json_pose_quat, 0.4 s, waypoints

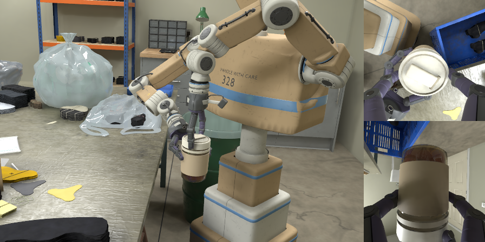R 357 37 138, 29 89 -35, -95 31 0, 74, tips 0 -47 146, 0 44 147. L 361 41 190, 0 0 -100, 88 47 0, 81, tips 0 48 146, 0 -49 146. Camera 1111 772 566, -66 -70 -29, -74 67 5
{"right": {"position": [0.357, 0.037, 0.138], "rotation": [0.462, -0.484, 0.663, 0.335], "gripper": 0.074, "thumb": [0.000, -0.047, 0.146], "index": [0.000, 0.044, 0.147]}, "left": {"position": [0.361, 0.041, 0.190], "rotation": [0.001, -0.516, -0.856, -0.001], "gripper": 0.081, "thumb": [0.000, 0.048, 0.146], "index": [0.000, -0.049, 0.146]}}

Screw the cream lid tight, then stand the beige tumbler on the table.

{"right": {"rotation": [0.461, -0.483, 0.664, 0.337], "gripper": 0.059, "thumb": [0.000, -0.017, 0.141], "index": [0.000, -0.003, 0.133]}, "left": {"position": [0.360, 0.042, 0.189], "rotation": [0.002, -0.840, -0.542, -0.001], "gripper": 0.066, "thumb": [0.000, 0.016, 0.141], "index": [0.000, -0.002, 0.135]}}
